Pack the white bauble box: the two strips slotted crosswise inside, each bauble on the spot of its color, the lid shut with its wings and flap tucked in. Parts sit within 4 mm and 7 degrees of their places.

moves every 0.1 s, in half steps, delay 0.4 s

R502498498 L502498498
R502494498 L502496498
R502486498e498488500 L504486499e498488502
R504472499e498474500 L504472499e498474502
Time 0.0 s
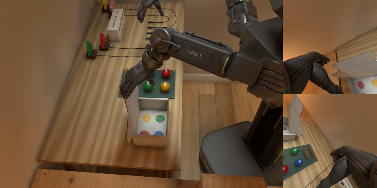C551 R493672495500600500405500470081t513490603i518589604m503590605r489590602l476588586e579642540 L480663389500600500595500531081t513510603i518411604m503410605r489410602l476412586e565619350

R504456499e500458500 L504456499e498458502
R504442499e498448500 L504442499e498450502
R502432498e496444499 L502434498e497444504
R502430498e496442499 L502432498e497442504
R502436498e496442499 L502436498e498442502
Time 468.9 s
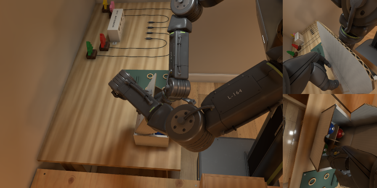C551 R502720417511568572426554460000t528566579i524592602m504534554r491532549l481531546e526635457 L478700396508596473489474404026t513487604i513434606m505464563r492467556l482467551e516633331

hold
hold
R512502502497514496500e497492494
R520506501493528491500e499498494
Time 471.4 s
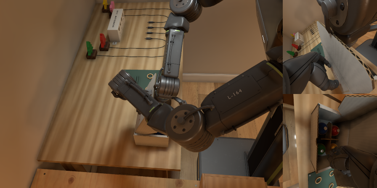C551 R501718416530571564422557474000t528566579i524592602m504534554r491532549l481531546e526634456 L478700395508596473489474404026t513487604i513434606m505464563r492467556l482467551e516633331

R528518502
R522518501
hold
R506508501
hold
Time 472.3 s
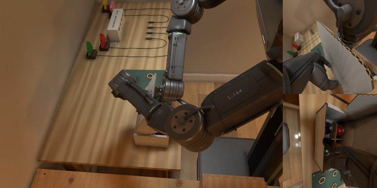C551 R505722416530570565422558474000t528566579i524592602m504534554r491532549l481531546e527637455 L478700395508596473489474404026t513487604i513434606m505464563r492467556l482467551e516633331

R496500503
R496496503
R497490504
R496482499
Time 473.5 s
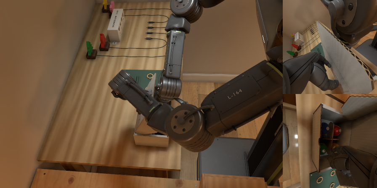C551 R503719416530570565422558474000t528566579i524592602m504534554r491532549l481531546e526635456 L478700395508596473489474404026t513487604i513434606m505464563r492467556l482467551e516633331

R518516500
R514514500
R510510501
R506506501
R502504502
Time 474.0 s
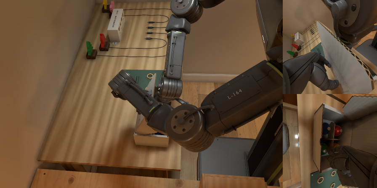C551 R504721416531570564423558474000t528566579i524592602m504534554r491532549l481531546e527636456 L478700395508596473489474404026t513487604i513434606m505464563r492467556l482467551e516633331

R498502502
R496500503
R496500503
R496500503
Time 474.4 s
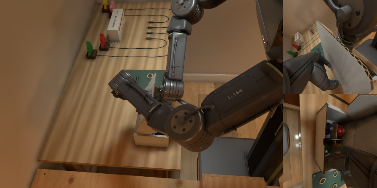C551 R505722416531570564423558474000t528566579i524592602m504534554r491532549l481531546e527637456 L478700395508596473489474404026t513487604i513434606m505464563r492467556l482467551e516633331

R496500503
R497496504
R497490504
R498482502e490486501
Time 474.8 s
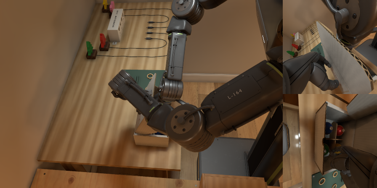C551 R504722416531570564423558474000t528566579i524592602m504534554r491532549l481531546e527637456 L478700396508596473489474404026t513487604i513434606m505464563r492467556l482467551e516633331

R496476497
R498480498
R500486498
hold
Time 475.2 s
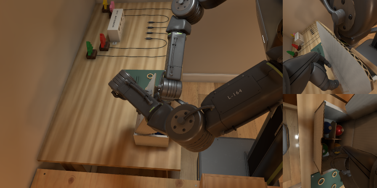C551 R503721416531570564423558474000t528566579i524592602m504534554r491532549l481531546e527637456 L478700396508596473489474404026t513487604i513434606m505464563r492467556l482467551e516633331

hold
hold
hold
R502498500500494502500 L502496502
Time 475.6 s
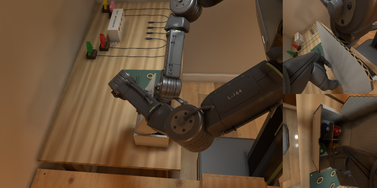C551 R503719416531570564423558474000t528566579i524592602m504534554r491532549l481531546e526635456 L478700395508596473489474404026t513487604i513434606m505464563r492467556l482467551e516633331

R504496499497486506500e494488503 L500494502
R506494499497474510500 L500492502
R510494499496464512500 L497492504
R512492502496458514500 L496490503
R512492500494454515500 L496488503
R512490502494454515500 L494488503502502500500
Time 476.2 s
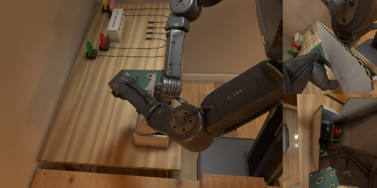C551 R503719415527571565423556470000t528566579i524592602m504534554r491532549l481531546e525633457 L478700396508596473489474404026t513487604i513434606m505464563r492467556l482467551e516633331

R512488502492454515500e490478527 L494490499
R519474507490456517500 L487494488
R529460512487458518500 L481496473504500499500
R536450515483458518500e497468568 L478496457506498499500
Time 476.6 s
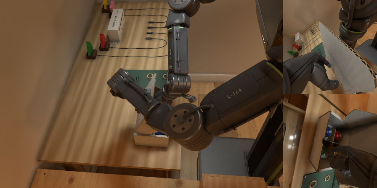C551 R503718415506574567428549452000t528566579i524592602m504534554r491532549l481531546e524631461 L477699396508596473489474404026t513487604i513434606m505464563r492467556l482467551e515632332

R538448517481460520500e502472573 L480494441508498501500
R534456517483460520500e507478570 L487490419508494503500
R528466514483462520500 L497486403507492505500
R524474513483462520500e519496567 L508482394507490507500
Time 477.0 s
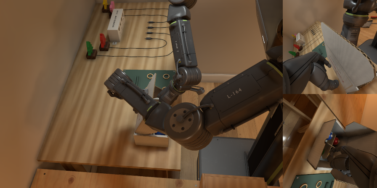C551 R506713416480578560439538430000t528566579i524592602m504534554r491532549l481531546e523626468 L474698393508596475488476404026t513487604i513434606m505464563r492467556l482467551e516632330

R522478513481460520500e530504577 L518484397505490509500
R522478517479460517500e541508588 L528488411502488512500
R522478519480458513500e550508594 L540494427498486514500
R521478521478458511500e558506597 L548500440496484518500
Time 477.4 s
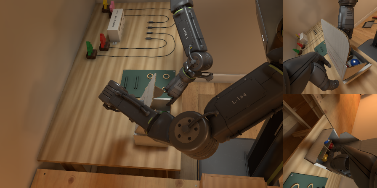C551 R510707418462579547451526417000t528566579i524592602m504534554r491532549l481531546e524623479 L472696381507597479491480402026t513487604i513434606m505464563r492467556l482467551e520631319

R520478519479460509500e562504593 L553502451494484517500
R518482517481466507500e558504578 L548504460494486515500
R514486514483472506500 L540502471496490514500
R509492509489482505500 L525502481
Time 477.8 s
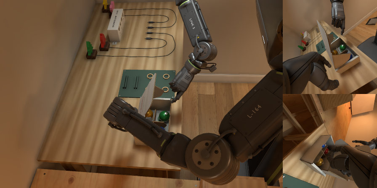C551 R512703419446579528469513406000t528566579i524592602m504534554r491532549l481531546e531624493 L476695367502598480500480402026t513487604i513434606m505464563r492467556l482467551e528628305

hold
hold
hold
L502498500
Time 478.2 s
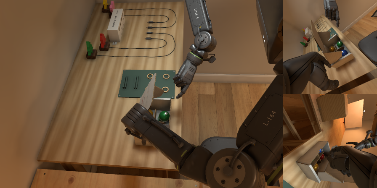C551 R515701421439579509487502401000t528566579i524592602m504534554r491532549l481531546e539625504 L483695360495597477509478403026t513487604i513434606m505464563r492467556l482467551e535626297

hold
hold
hold
L502496500
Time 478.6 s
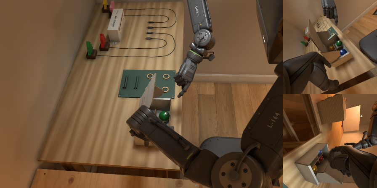C551 R515700422439579506490500401000t528566579i524592602m504534554r491532549l481531546e540625505 L484696360494597477509478403026t513487604i513434606m505464563r492467556l482467551e536626296

hold
hold
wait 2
Lt513494501i500492500m500500505r500500501
Lt534478495i502472495m499491526r500501512l500500503
